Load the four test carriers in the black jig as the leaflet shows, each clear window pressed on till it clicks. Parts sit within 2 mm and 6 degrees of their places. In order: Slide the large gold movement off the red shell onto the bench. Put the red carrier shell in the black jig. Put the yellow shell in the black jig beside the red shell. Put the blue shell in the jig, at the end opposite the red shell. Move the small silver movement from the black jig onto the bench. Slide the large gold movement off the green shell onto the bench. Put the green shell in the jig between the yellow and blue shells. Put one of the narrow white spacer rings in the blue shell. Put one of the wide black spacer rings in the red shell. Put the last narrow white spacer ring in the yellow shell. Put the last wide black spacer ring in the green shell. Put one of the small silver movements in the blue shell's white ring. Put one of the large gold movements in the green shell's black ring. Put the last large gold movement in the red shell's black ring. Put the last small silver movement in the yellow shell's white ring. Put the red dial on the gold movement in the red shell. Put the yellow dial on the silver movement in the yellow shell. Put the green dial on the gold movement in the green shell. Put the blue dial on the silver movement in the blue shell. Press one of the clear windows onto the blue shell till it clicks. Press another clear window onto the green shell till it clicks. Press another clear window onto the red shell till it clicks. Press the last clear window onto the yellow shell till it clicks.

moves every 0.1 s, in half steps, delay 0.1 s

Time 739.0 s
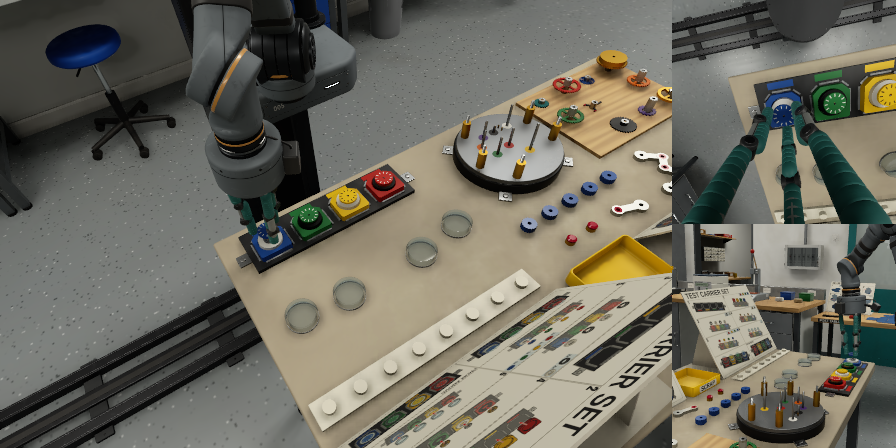C550 R461639366494599508545495589032e467531408

R498508500499510494500
R498516500498518489500
R498518500499514492500
R500514500
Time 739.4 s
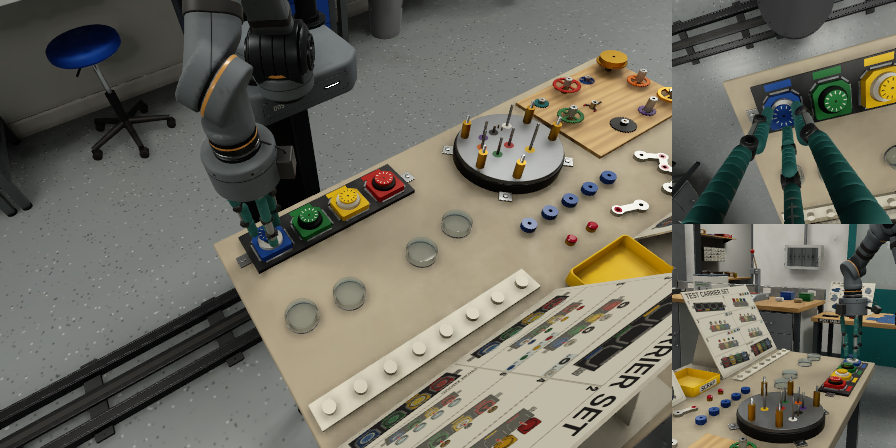C550 R460641366499600508552493585032e466531407

R502508500
R502508500
hold
hold
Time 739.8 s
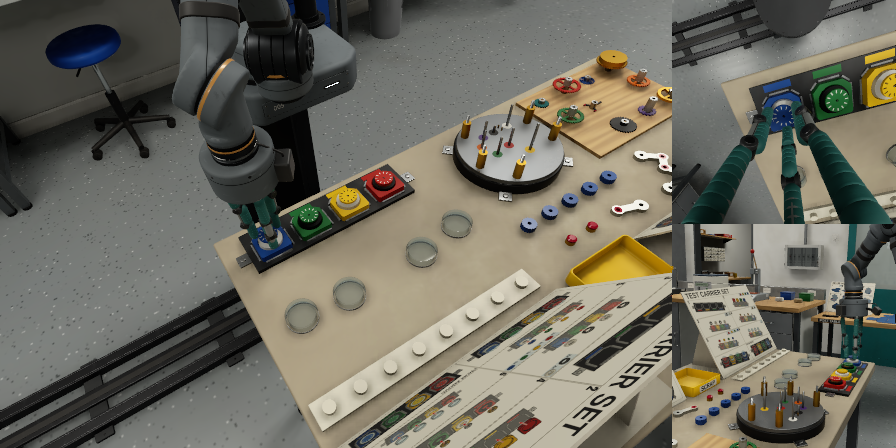C550 R461642366500600508553493585032e465531406

R502498500
R502488500
hold
R500494500498500500500
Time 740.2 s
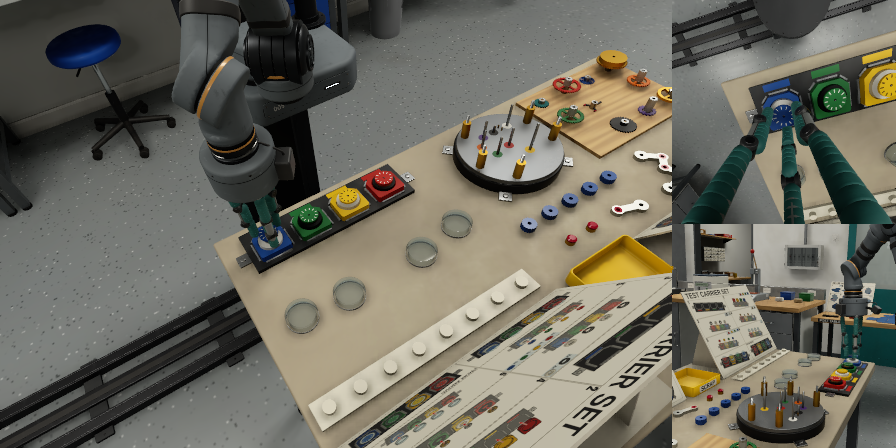C550 R461640366500600508553493585032e465531407

hold
hold
R500504498495500505500
R502508498490498511500
